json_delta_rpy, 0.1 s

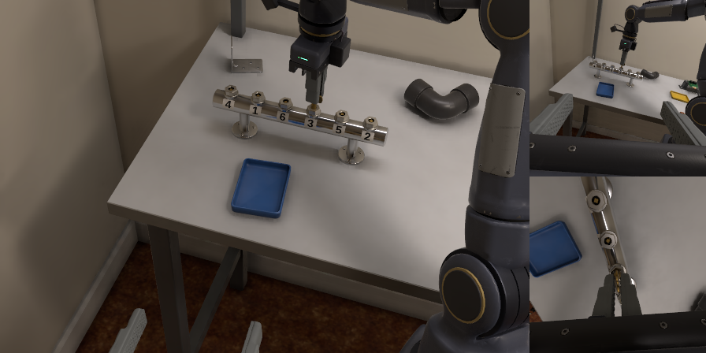R 376 -495 120, 0 0 -100, -17 -98 0, 7. L 360 46 255, 9 -98 -18, -98 -12 13, 110. Camera 185 394 894, 20 -65 -73, -95 -31 2

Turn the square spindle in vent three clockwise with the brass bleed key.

{"right": {"grip": 0.31}}
